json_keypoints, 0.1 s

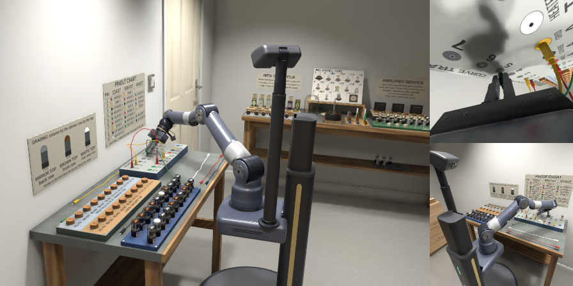R 645 -264 73, 36 57 -74, -85 52 -1, 10. Base. Camera -168 1675 767, 21 -93 -29, -97 -23 3
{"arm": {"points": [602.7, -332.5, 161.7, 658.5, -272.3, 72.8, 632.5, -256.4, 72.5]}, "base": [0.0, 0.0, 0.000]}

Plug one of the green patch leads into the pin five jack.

{"arm": {"points": [603.3, -331.8, 153.5, 654.0, -269.0, 64.1, 637.0, -258.6, 64.1]}}
